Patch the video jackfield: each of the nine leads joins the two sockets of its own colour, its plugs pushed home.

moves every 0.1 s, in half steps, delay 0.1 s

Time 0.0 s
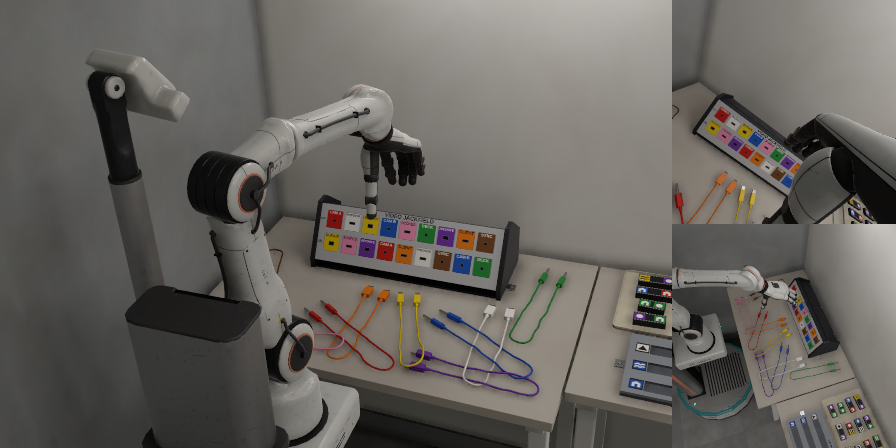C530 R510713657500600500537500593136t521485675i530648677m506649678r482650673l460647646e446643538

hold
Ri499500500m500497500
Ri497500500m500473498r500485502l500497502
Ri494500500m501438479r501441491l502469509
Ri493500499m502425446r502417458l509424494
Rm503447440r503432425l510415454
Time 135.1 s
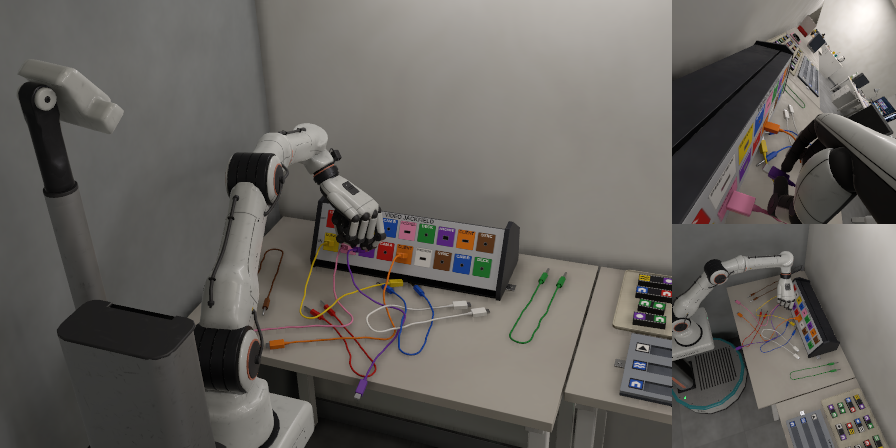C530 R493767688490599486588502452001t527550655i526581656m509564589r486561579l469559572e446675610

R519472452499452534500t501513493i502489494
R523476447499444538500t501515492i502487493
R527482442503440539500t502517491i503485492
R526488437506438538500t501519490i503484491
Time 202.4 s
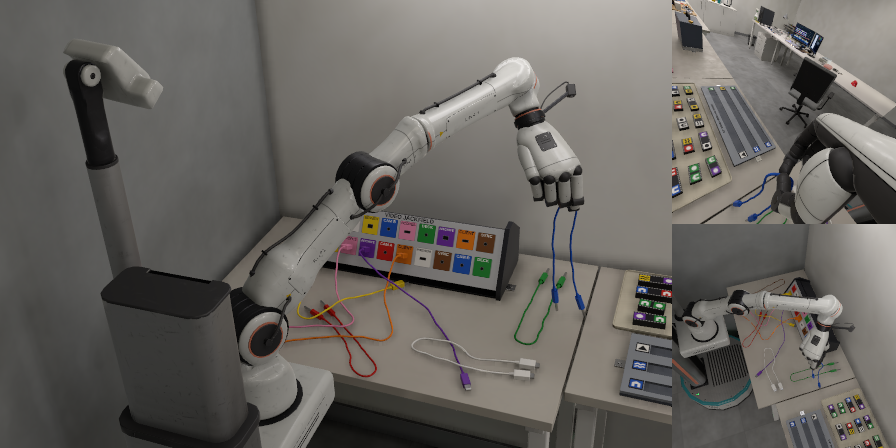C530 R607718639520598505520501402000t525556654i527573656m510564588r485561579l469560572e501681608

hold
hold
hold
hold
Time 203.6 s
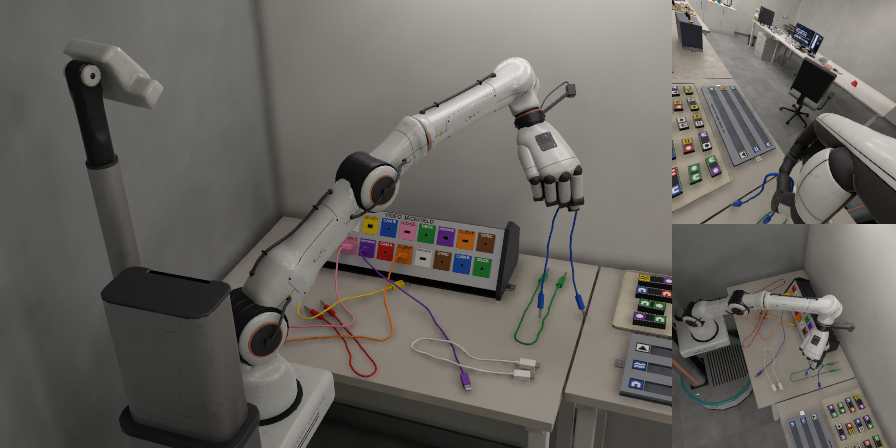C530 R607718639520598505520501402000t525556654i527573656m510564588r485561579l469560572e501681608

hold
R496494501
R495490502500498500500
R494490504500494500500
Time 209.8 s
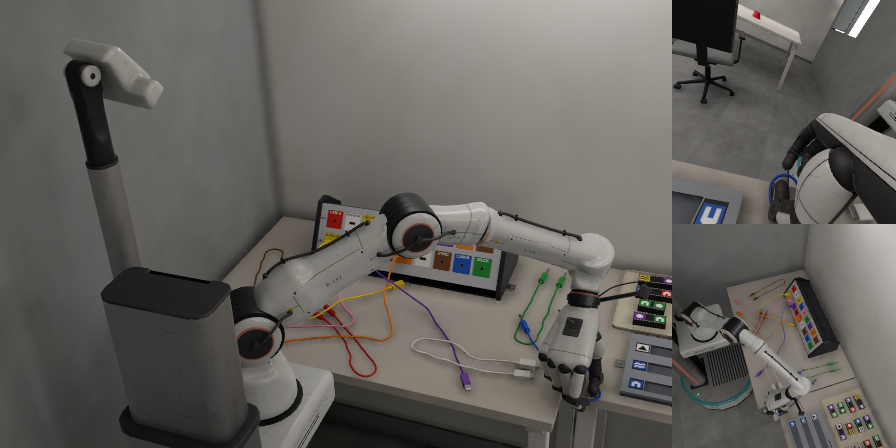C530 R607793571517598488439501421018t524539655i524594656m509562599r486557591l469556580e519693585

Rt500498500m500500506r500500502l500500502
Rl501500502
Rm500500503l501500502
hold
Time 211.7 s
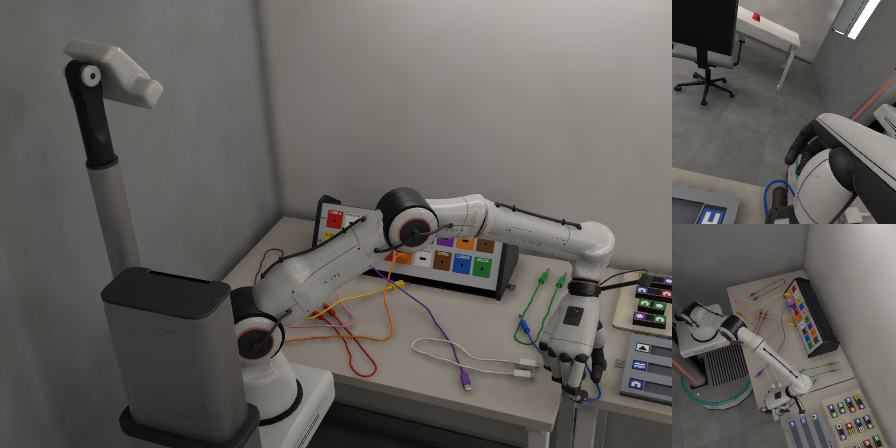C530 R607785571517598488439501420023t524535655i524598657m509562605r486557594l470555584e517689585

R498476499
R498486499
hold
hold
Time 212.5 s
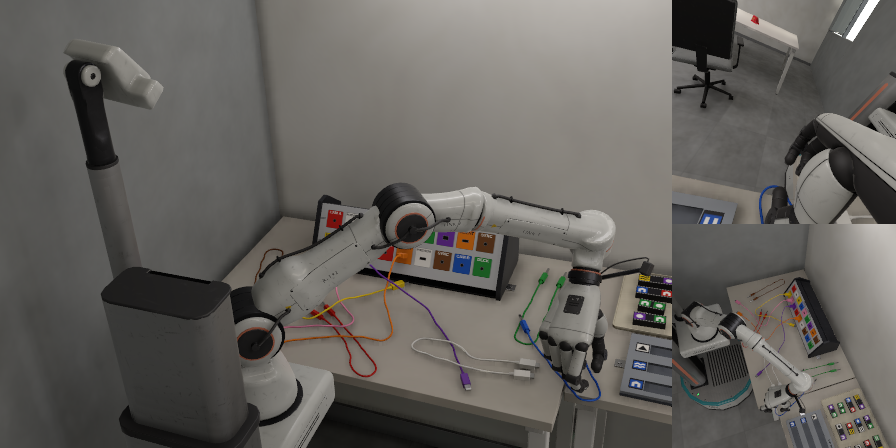C530 R605779573517598486439500421022t524536655i524597657m509562605r486557594l470555584e514684586

R426482572489498494500t500501500i500498500m500499500
R420492578487494495500t500505499i501495498m500500497r500501498l500500498
R419504580486490497500t500499500i500499500m500501500r500500501l500500501
R420518578484482498500t500503499i500497499m500500499r500500499l500500499
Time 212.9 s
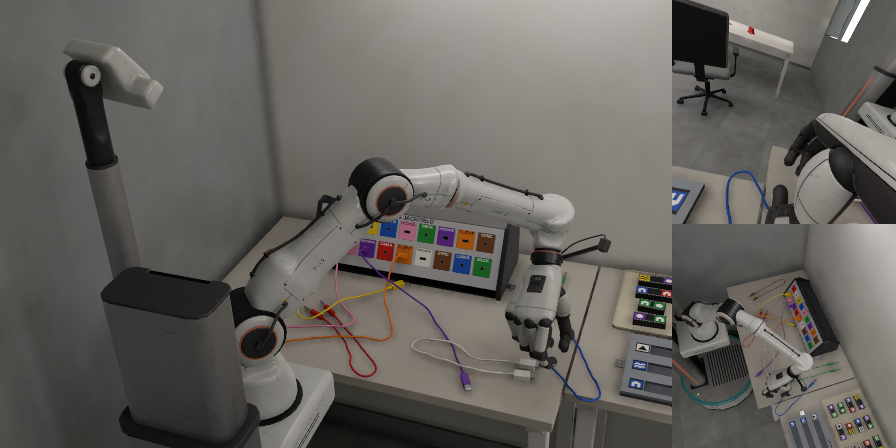C530 R591776586523595480441497420018t524539654i524594656m509561604r486557593l470556584e505675592

R424528571480474497500t500500501i500500501m500500502r500500501l500500501
R438528557482472498500t500502500i500498500m500500501
R459522539485476501500t501505499i501494499m500500497r500500497l501501497
R478512520491486501500t500499500i500501500m500500501r500500501l501500501
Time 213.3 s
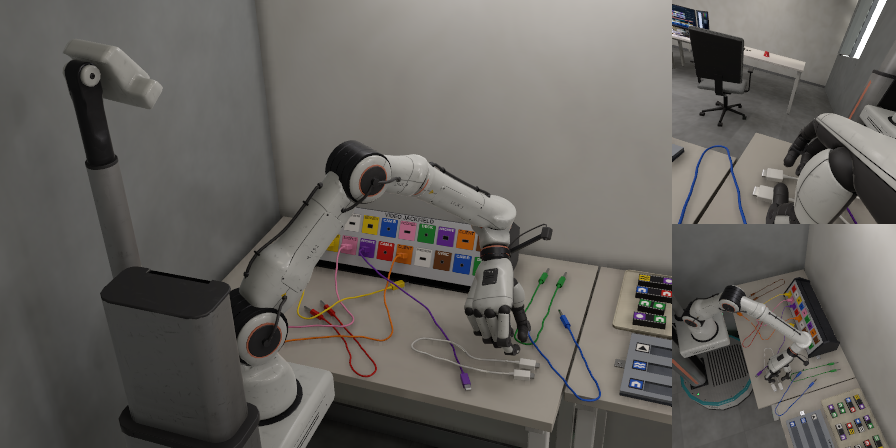C530 R576781601530591471455487411016t524540654i524593656m509562605r486557593l469555584e496671602

Rt500498501i500502501
Rr500500502
hold
R501500498
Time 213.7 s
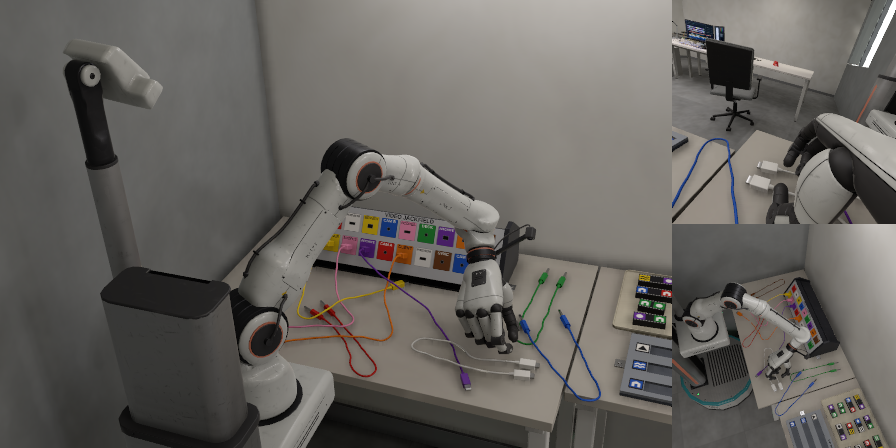C530 R573782603532590469461483409016t524540655i525593657m509561605r486557594l470555585e495672605

R510504491502496501500
R521510484501490503500
R526522481502486501500
R525534483500488500500
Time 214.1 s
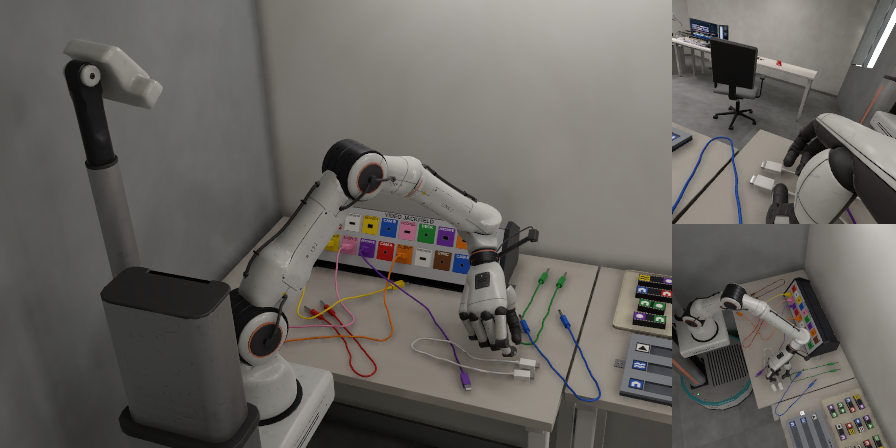C530 R576784602532590471464483408016t524540655i525593657m509561606r486557594l470555585e495672604

R514536490500492500500
R503532497
R498522499
R498512499
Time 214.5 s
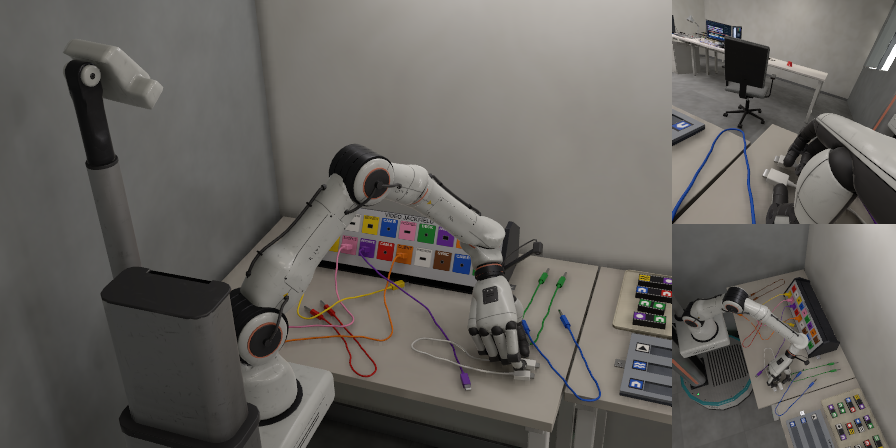C530 R580792600533591473470483406016t524540655i525593657m509561606r486557594l470555585e498675605

hold
Ri499502502
hold
Ri498503502
hold
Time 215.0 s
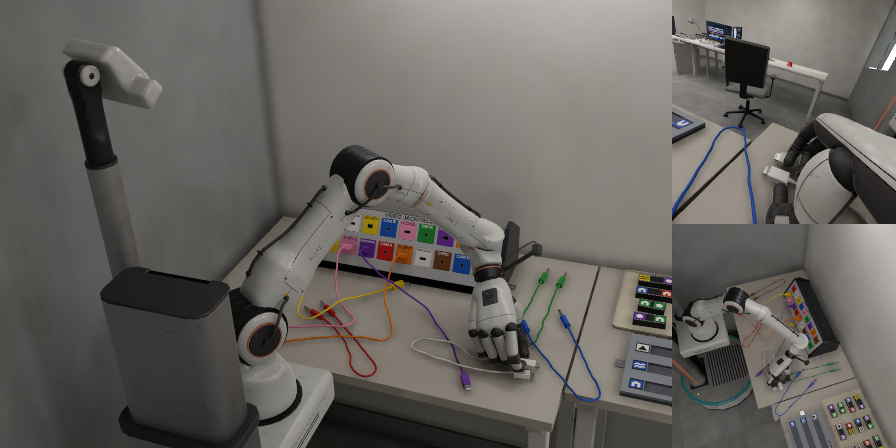C530 R580792600533590473470483406015t524540654i525592655m509561606r486557594l470555585e499675605

R497510497504502508500i498503503
R499512497507504517500
R499514496509504522500
R499516496510504520500i498503504
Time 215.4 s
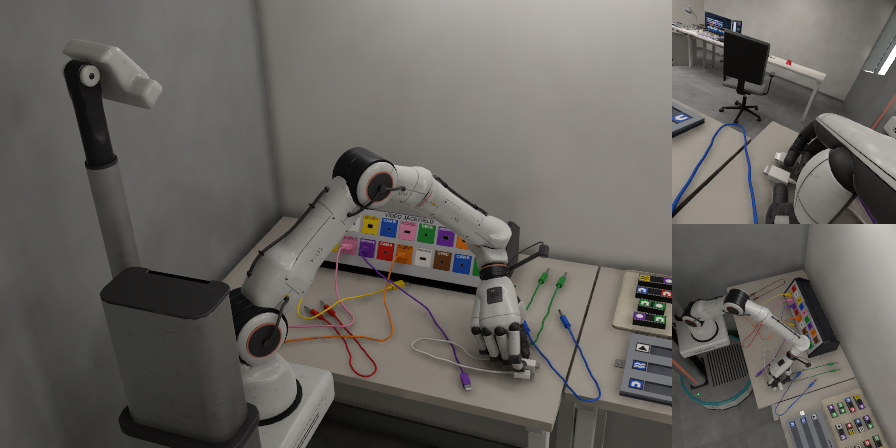C530 R580792600525593475470483406015t525540654i525592655m509561606r486557594l470555585e500676604

R497516497506504513500i498504504
hold
Rt499499500
Rt499498501
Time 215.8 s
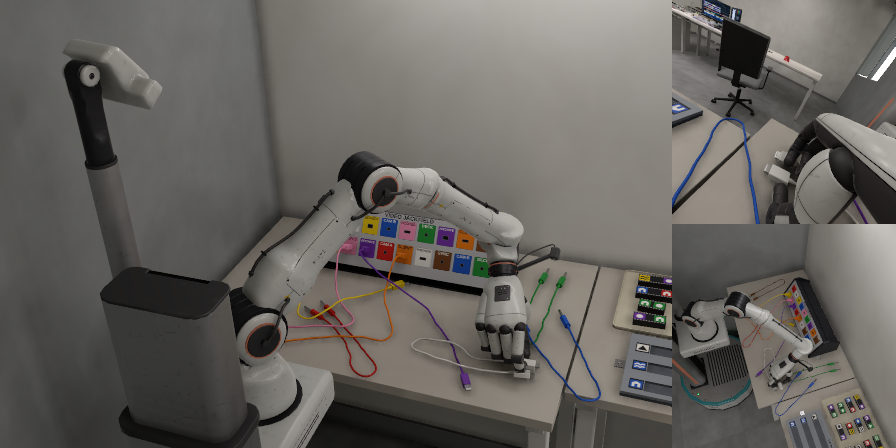C530 R580792600517596476470482406015t525541654i525592655m509561606r486557594l470555585e502678603

Rt499502501i499501503
R494516498504500499500t500501500i500500501
R496516499t500505499i500497500m500500497r500500497l500500497
R499514504510500497500t501508497i501494498m500499495r500500496l501500496
R500512511515500495500t501509497i501493498r500500496
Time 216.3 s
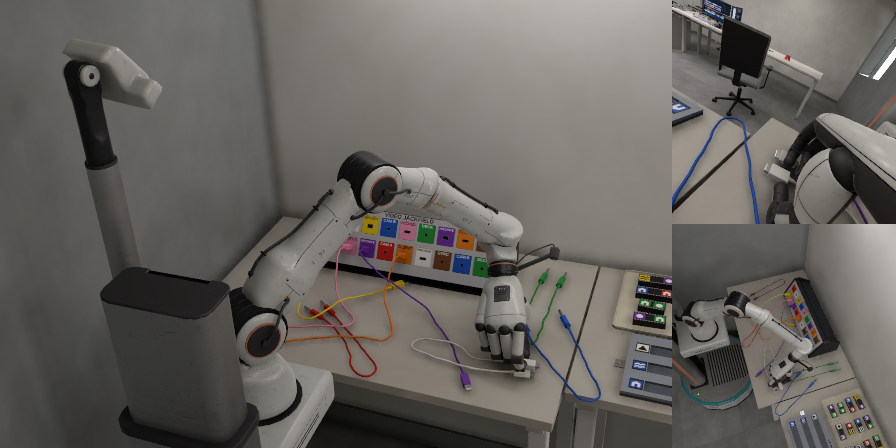C530 R580792601518596477470483406011t525543654i525590654m509561605r486557593l470555584e502678603

R502508513519500494500t500504499i500496500m500500495r500500496l501501496
R503506516519500494500t500503500i500497501m500500495r500500496
R503506516517500495500i500496500m500500496r500500496l500501497
R502510513513500498500i501496500m500500496r500501496l500501497
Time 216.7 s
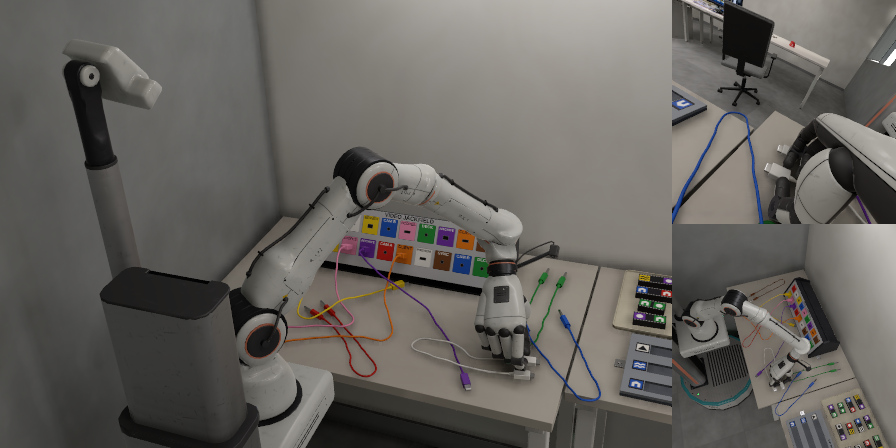C530 R581793604522597489469496405003t525549653i525587654m509561597r486557587l470557578e500674601

Rm500500496r500501496l500501497
Rt500501500i500499501m500500496r499501496l500501497
Rt499500500i499500501m500501497r499501497
Rt499500501i499500501m500502500r499502499
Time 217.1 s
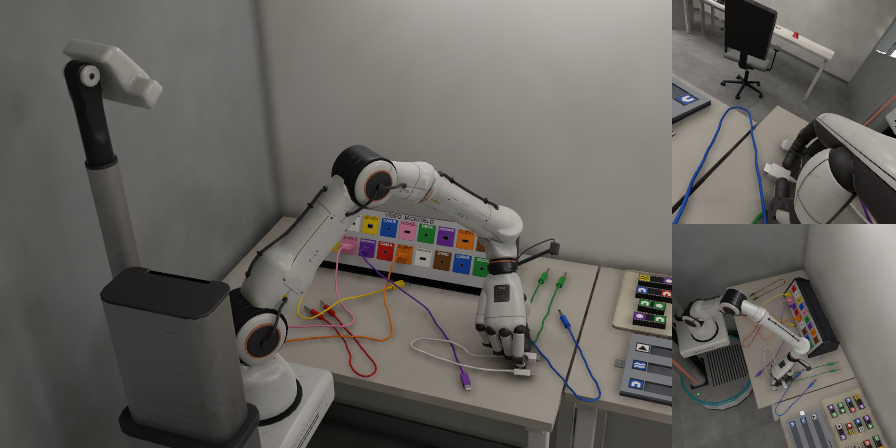C530 R581793606522597492470499405004t525548653i526586654m509561593r486558583l470558575e500674601

Rt500499501m500502502r500501502l501500502
R498502499m500500505r500500504l501499503
Rt500503500i500497499l501499503
Rt500506499i501494498m500500501r500500501l500500501
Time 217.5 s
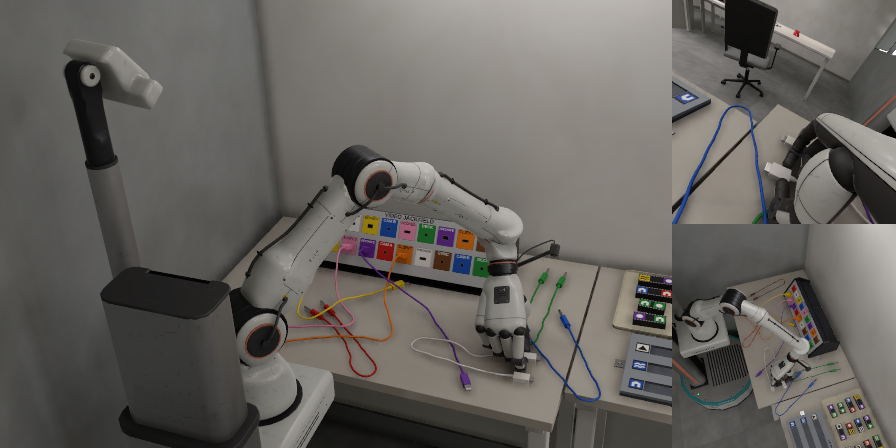C530 R581794606522597493470500405006t525547653i525587655m509562595r486559585l470557577e500673600

Rt501508498i502492497m500501497r500501497l500501498
Rm500500496r500501496l500501497
Rt500508498i501491497m500500496r500501496l500501497
Rm500501497r500501497l500501498
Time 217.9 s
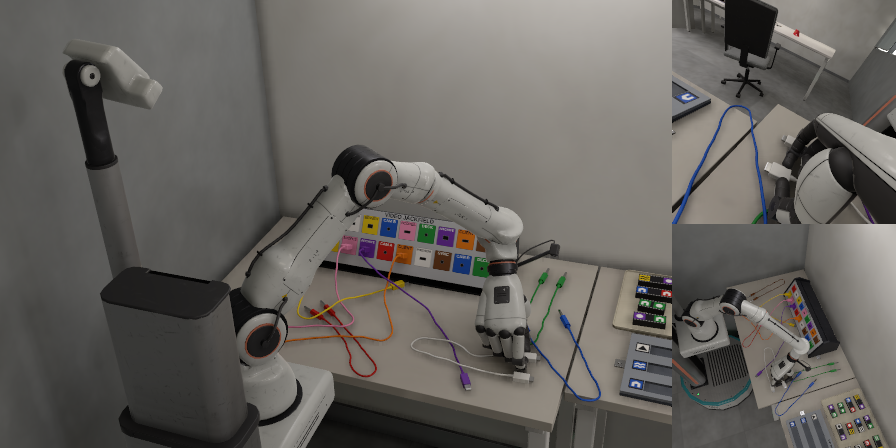C530 R581794606522597493470501405004t525549653i526586655m509563593r486559583l469558575e500673600

Rr499502498l500501498
hold
Rt501509497i502490496m500500499
R498498499t502514495i503486493
R496494499
